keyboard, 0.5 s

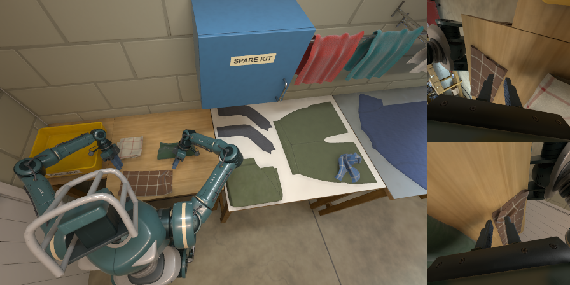R -201 1029 424, -44 73 -52, 7 -55 -83, 26. L -510 1028 415, 35 78 -52, -6 57 82, 24. Base. Camera 1080, 2 87 49, 100 -2 0

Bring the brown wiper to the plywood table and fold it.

R> d32 r38 w1 i7 q2 l5 L> d12 r22 s6 i5 e11 l1 z9
